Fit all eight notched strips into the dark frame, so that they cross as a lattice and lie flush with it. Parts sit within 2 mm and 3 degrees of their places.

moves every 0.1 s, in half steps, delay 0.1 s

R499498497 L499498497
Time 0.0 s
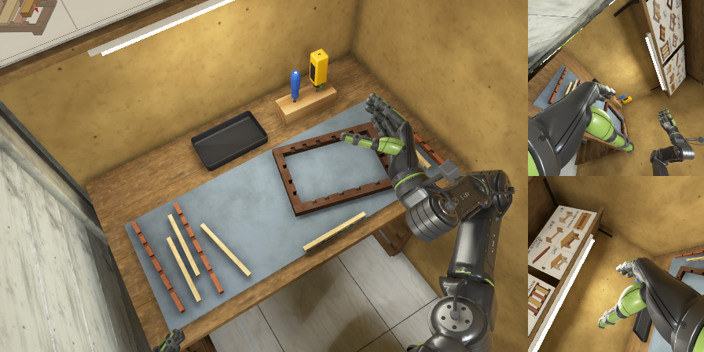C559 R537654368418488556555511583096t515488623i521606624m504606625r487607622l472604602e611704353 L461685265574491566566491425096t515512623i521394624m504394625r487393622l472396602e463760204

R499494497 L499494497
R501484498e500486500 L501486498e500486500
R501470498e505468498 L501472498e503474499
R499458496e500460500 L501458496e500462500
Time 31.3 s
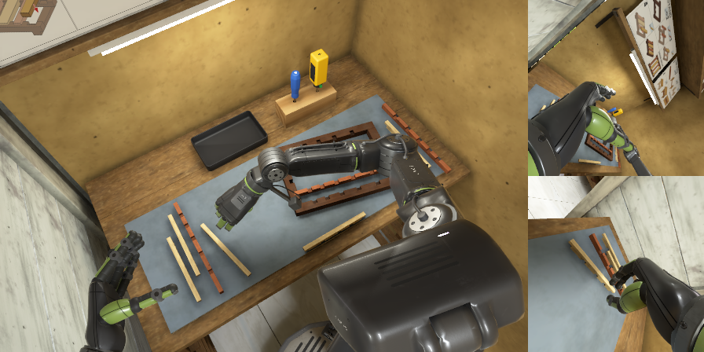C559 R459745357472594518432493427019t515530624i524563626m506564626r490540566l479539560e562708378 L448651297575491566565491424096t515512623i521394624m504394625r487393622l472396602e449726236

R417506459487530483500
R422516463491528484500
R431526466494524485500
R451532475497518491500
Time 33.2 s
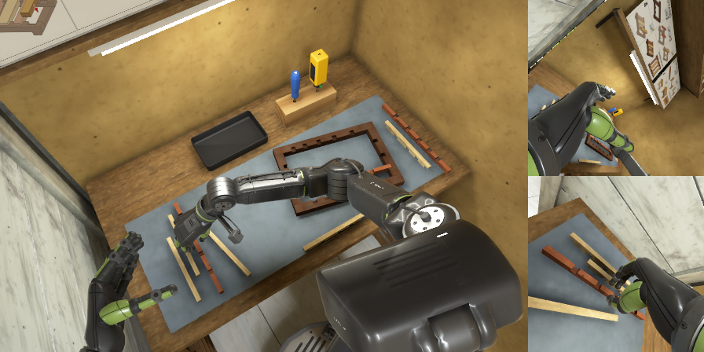C559 R438756347492599514415500448019t515530624i524563626m506564626r490540566l479539560e537713368 L448651297575491565565491424096t515512623i521394624m504394625r487393622l472396602e449726236

R503516499
R503522499
R503520499
R501516498
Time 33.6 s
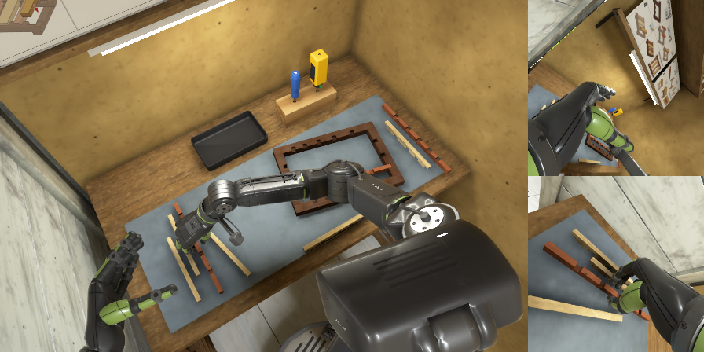C559 R438760347492599514415500448019t515530624i524563626m506564626r490540566l479539560e537715367 L448651297575491565565491424096t515512623i521394624m504394625r487393622l472396602e449726236

R501510498t500506500i500494500m500494500
R501506498m500495500
R501506498i500493500m500495500
R500506500t500501500i500493500m500499500
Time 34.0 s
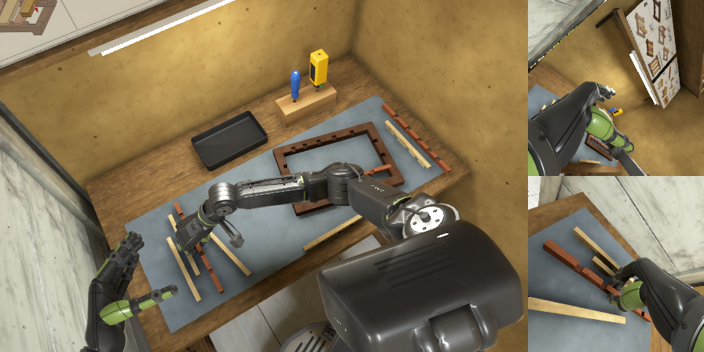C559 R438762347491599514415499448010t515534625i524559626m506558625r490540566l479539560e537715366 L448651297575491565565491424096t515512623i521394624m504394625r487393622l472396602e449726236

Rt500504499i499497499m500499500
Rt501511496i499496497m500497498r500500498l500500498
Rt502518494i498494497m500495498r500500497l501500497
Rt502518494i498493497m499494497
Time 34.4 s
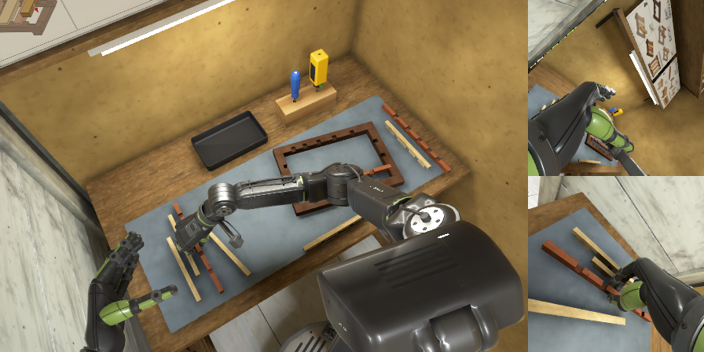C559 R438762347491599514415499448008t515534624i524557626m506557625r490540565l479539559e537716366 L448651297575491565565491424096t515512623i521394624m504394625r487393622l472396602e449726236

Ri498492497r500500497l501501497
Rt501512496i499494498m500496498l500500498
Rt500504499i500498500m500499500r500500501l500500501
Rt500499500i500501500m501501500
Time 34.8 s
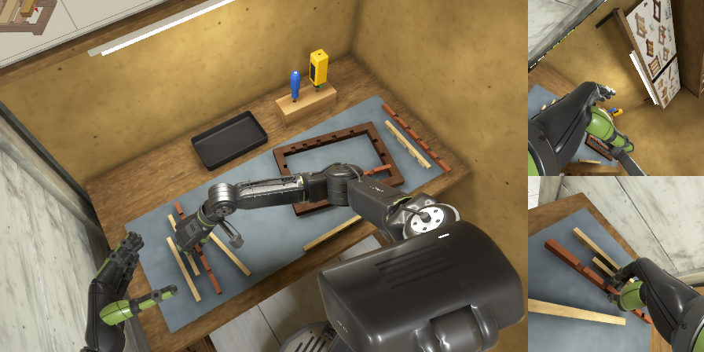C559 R438762347491599514415499448007t515535624i524557626m506557624r490540562l479539555e537716366 L448651297575491565565491424096t515512623i521394624m504394625r487393622l472396602e449726236

Rt500497500i500503500m500504500
Rt500496499i500505499m500506500
Rt500497500i500504500
Ri500503500
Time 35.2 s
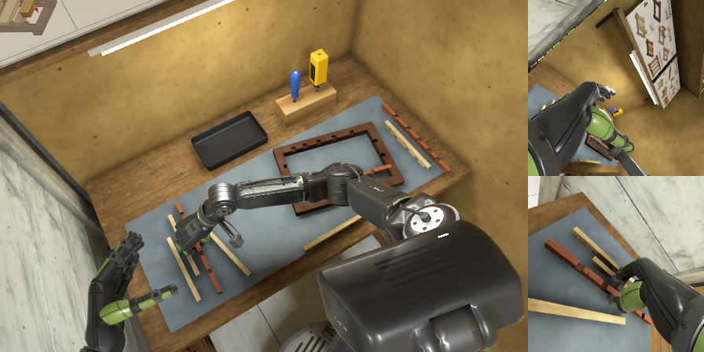C559 R438762347491599514415499448014t515531624i524561625m506558623r490540564l479539557e537716366 L448651297575491565565491424096t515512623i521394624m504394625r487393622l472396602e449726236

Rm501506502
hold
R500504500500500500500t500501500m501507503
R499504497500498500500i500501500
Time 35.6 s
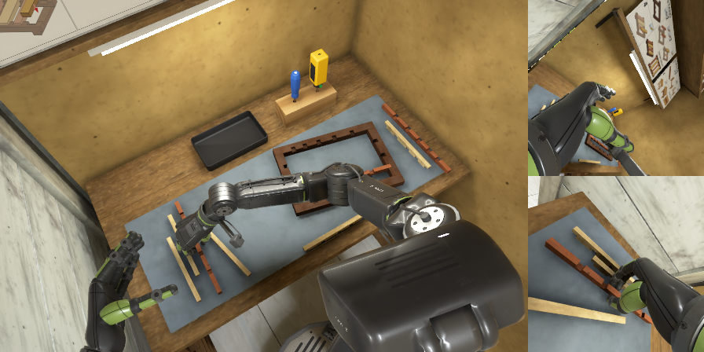C559 R438762347490599513415499448017t515529625i524563625m507560623r490540564l479539557e537716366 L448651297575491565565491424096t515512623i521394624m504394625r487393622l472396602e449726236

R501504498m500507503
Rm500507503
Rm500508503
Rt500506500i500495500m500499502r500500502l500500502
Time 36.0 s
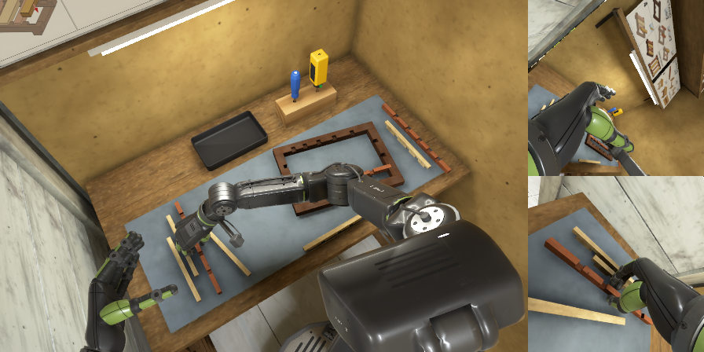C559 R437762347490599513415498447017t515530625i524563625m506561624r490540564l479539557e537716366 L448651297575491565565491424096t515512623i521394624m504394625r487393622l472396602e449726236

Rm500497501
Rt500506500i500495500m500496501r500500502
Ri500494500m500495500
Rt500505498i500498499m500499499
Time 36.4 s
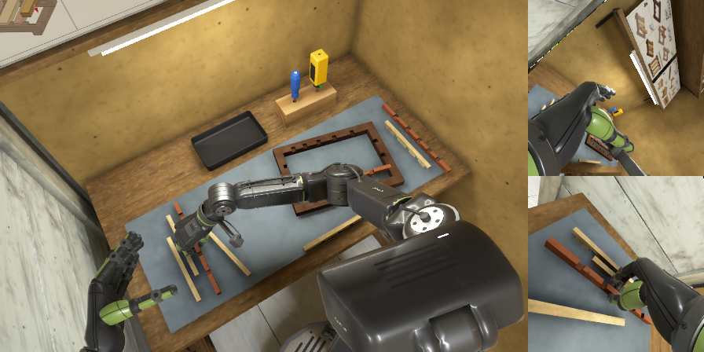C559 R437762347490599513415498447009t515534625i524559626m506558625r490540566l479539559e536716366 L448651297575491566565491424096t515512623i521394624m504394625r487393622l472396602e449726236

Rt501512496i499496498m500498498r500500498l500500498
Rt502518493i499495497m500496497r500500497
Rt502518494i499493498l501500497
Rm499495498r500500497
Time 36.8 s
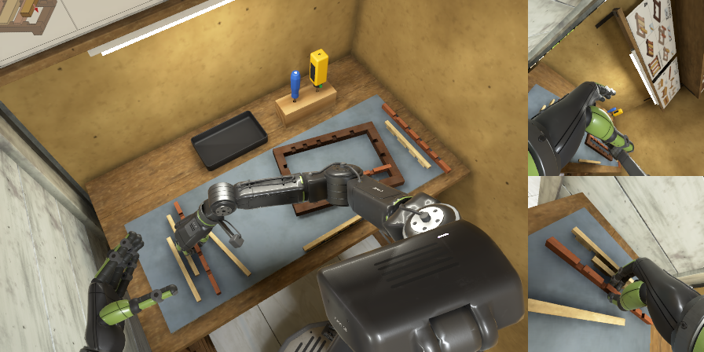C559 R437762347490599513415498447007t515536624i524558625m506558624r490540564l479539558e536716366 L448651297575491565565491424096t515512623i521394624m504394625r487393622l472396602e449726236

Rt501516495m499494498r500500497l501501498
Ri498492497r500500497l500500498
Rr500500497l500500498
hold
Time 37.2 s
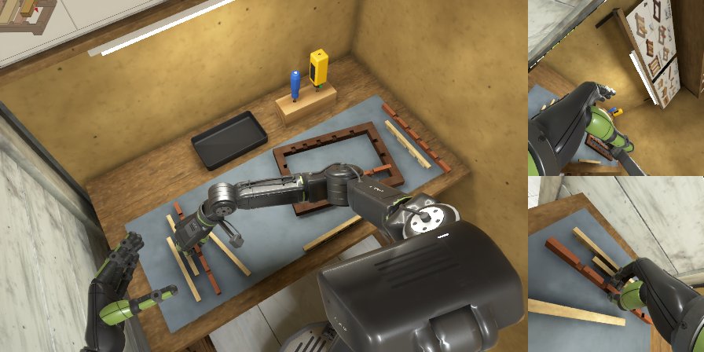C559 R437762347490599513415498447007t515536624i524558625m506558625r490540560l479540555e536716366 L448651296575491565565491424096t515512623i521394624m504394625r487393622l472396602e449726236

Rt502516494r500501497l500501498
R504494501
R501478503500500500500
R499458502r499501499l500501498
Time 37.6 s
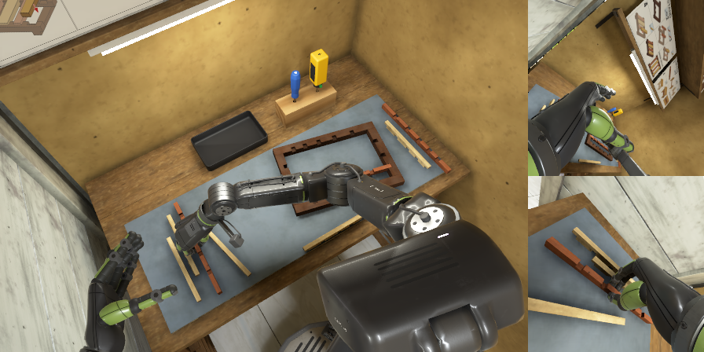C559 R437761347490599513415499447007t515536624i524558625m506558625r491541558l479540553e537716366 L448651297575491565565491424096t515512623i521394624m504394625r487393622l472396602e449726236

R504446501
R513442504499496502500t502514495i499493497m500494497
R526444511499492504500t501511497i499494498m500496498r500501499
R542456525496486505500
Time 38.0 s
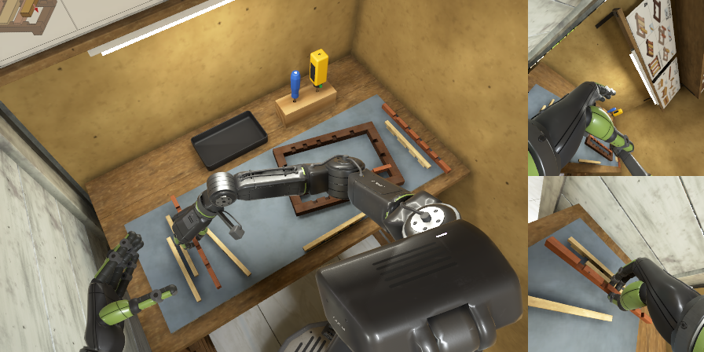C559 R439750348488599513417497445007t515536624i524558625m506558625r490542557l478541551e537712369 L448651297575491565565491424096t515512623i521394624m504394625r487393622l472396602e449726236

R562470536496478505500r500502499
R576486543496472505500t501513496m500495498
R583496547496468505500t502514495i499493498m500494498
R586498550499468502500t502516494i498492497m500493497
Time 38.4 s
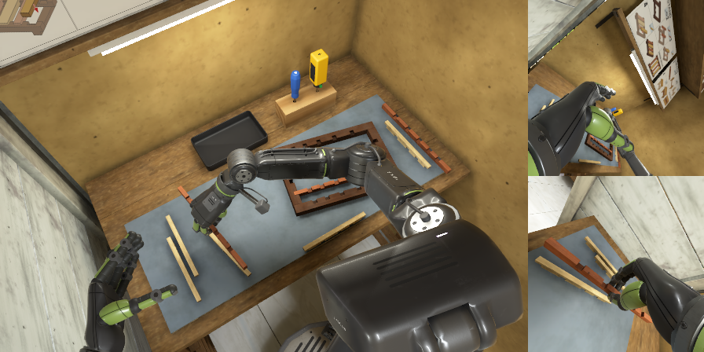C559 R453745356483598508428493431007t515536625i524558625m506558625r490543556l478541551e549709375 L448651297575491565565491424096t515512623i521394624m504394625r487393622l472396602e449726236

R587498548503468499500
R586498546506468494500
R584500545510468491500e542470518
R581500546513468492500e540466518
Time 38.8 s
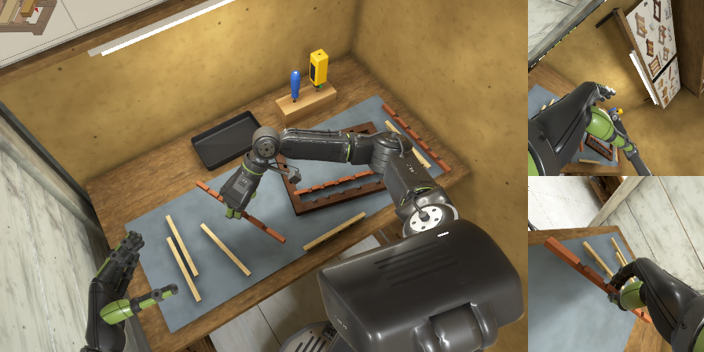C559 R471745367483598506446496416007t515536624i523558625m507558625r490543556l478541551e564705380 L448651297575491566565491424096t515512623i521394624m504394625r487393622l472396602e449726236

R578500543516470491500
R579500541516470491500
R581498542517470493500
R582498545515468494500t502513495i499493497m499494497
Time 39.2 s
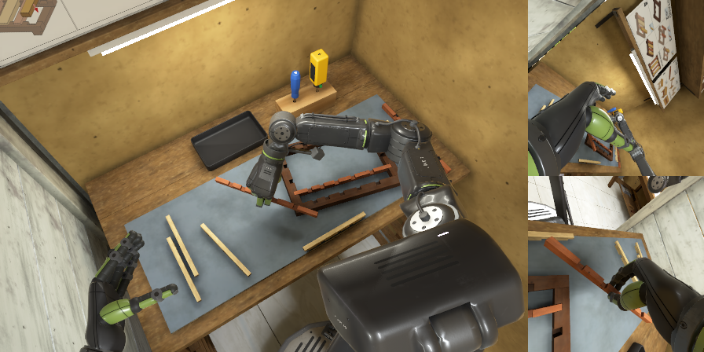C559 R489746377486598514468509406007t515536624i523558625m507558625r490543556l478541551e573699383 L448651297575491565565491424096t515512623i521394624m504394625r487393622l472396602e450726236

R584498545512468496500t501512496i499493498m499495498
R586498546507468498500t502513496m499494498
R585498548500468500500t501511497i499494499m500496499
R585498550494468500500i499494498
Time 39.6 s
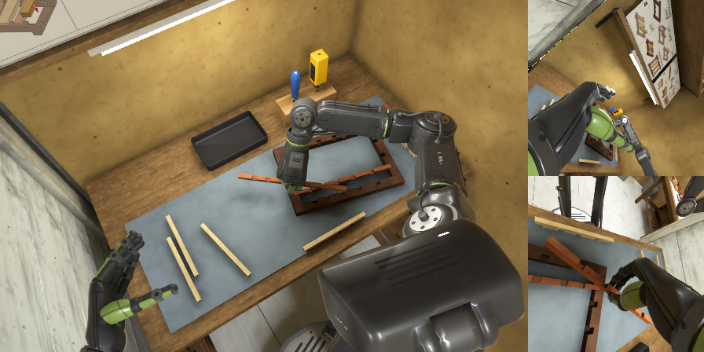C559 R508746388483597518492516402007t515536624i523559626m506558625r490543556l478541551e585692384 L448651297575491565565491424096t515512623i521394624m504394625r487393622l472396602e449726236

R583498549487468500500t502512496m500495498
R581500546484468499500t502514495i499493497m499494497
R579504548484470497500t502516494i499492497m499493496
R571512545484472497500
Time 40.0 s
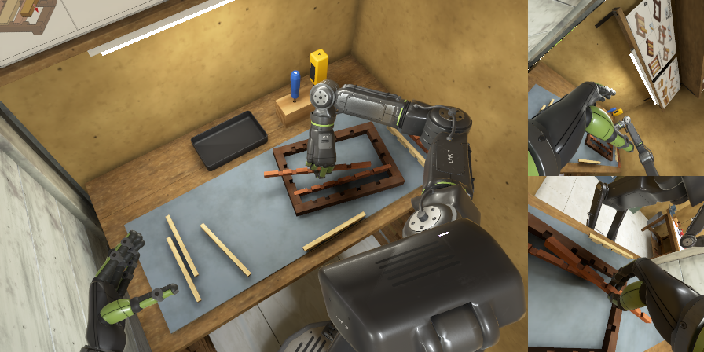C559 R526746399480598503516506401007t515536624i523558625m506558625r490543556l478541551e591688383 L449651297575491566565491424096t515512623i521394624m504394625r487393622l472396602e449726236

R562518540484474497500t502515495m500493497
R549524529489480496500
R532526517493486496500
R516522508497492497500t502513496i499493498m499494498
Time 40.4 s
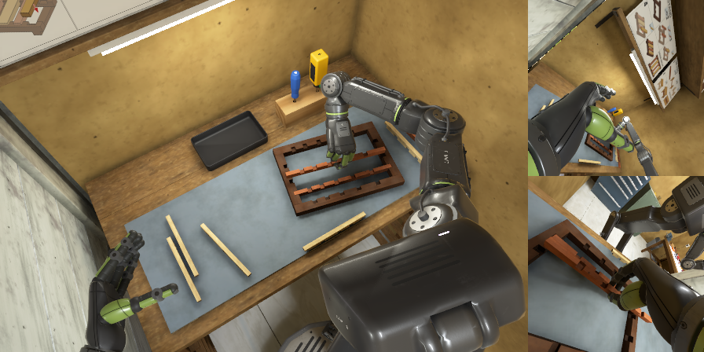C559 R539751406483598489532495405007t515536624i524558625m506558625r490543556l478541551e588690383 L448651297575491566565491424096t515512623i521394624m504394625r487393622l472396602e449726236

R504514499t501512496i499494498m499495498
R501506496t501510497
hold
hold
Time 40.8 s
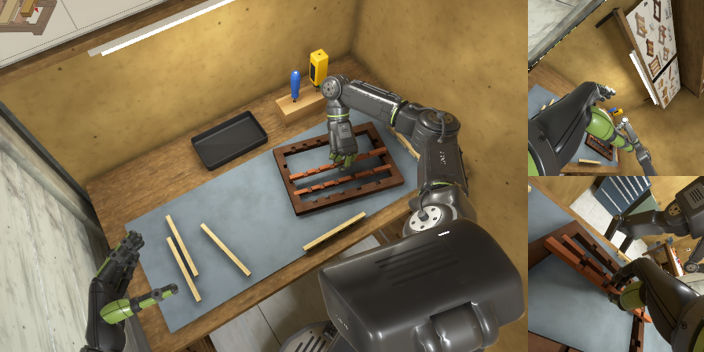C559 R540754407484598488534494406007t515536624i524558625m506558625r490543556l478541551e586692383 L448651297575491566565491424096t515512623i521394624m504394625r487393622l472396602e449726236

hold
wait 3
R497496497
hold
hold
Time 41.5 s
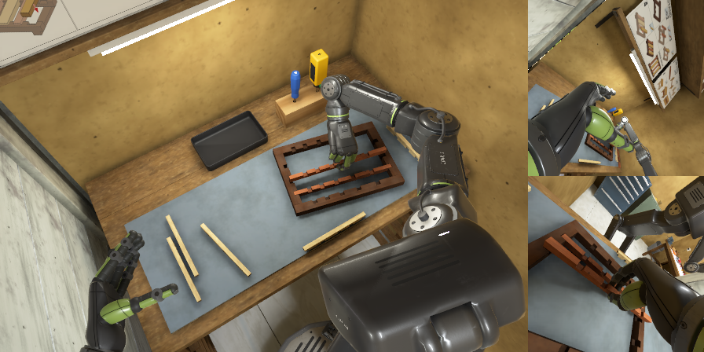C559 R540754407484598488534494406008t515536624i524558625m506558625r490543556l478541551e586692383 L449651297575491566565491424096t515512623i521394624m504394625r487393622l472396602e449726236

hold
R499500496499502502500
R499504497496506505500
hold
R501500498
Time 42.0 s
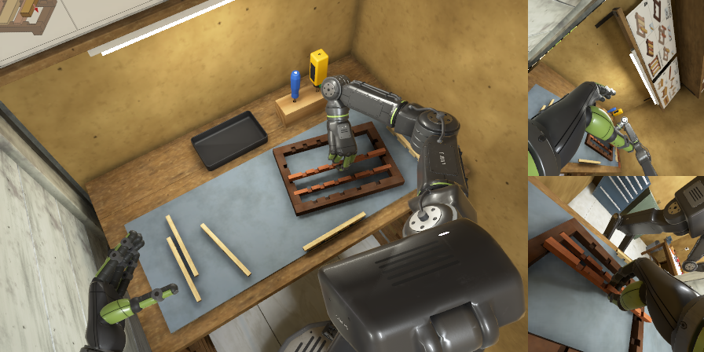C559 R540755407482597487532494406008t515536624i524558625m506558625r490543556l478541551e586692383 L448651297575491565565491424096t515512623i521394624m504394625r487393622l472396602e449726236

R501502496
R501508496501500503500
R502506494
R502500494
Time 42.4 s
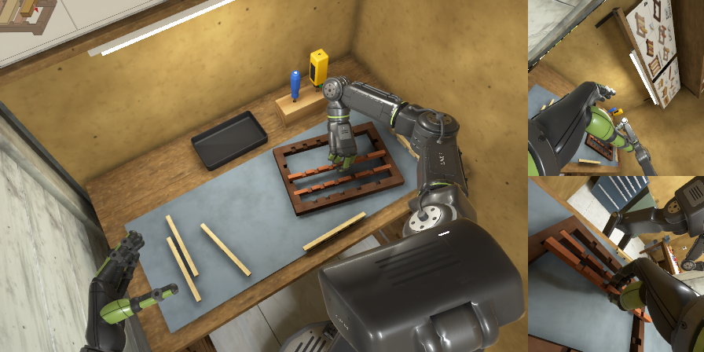C559 R540756407480597487532494405008t515536624i524558625m506558625r490543556l478541551e586693383 L448651297575491565565491424096t515512623i521394624m504394625r487393622l472396602e449726236

R502498494
R502498494
R501498496
R503498499
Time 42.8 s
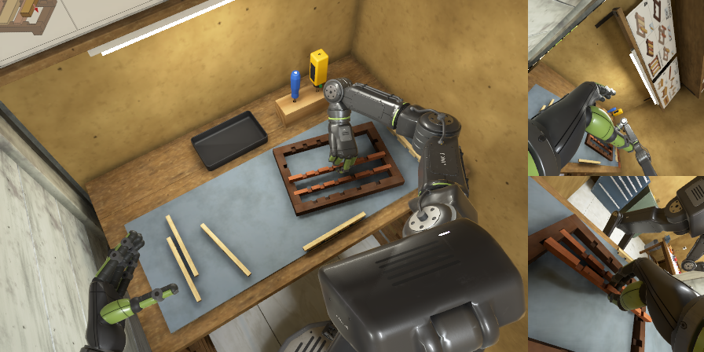C559 R540757406480597487532494405008t515536624i524558625m506558625r490543556l478541551e587693383 L448651297575491565565491424096t515512623i521394624m504394625r487393622l472396602e449726236

hold
hold
hold
R504498499499500497500
R508500501499502496500
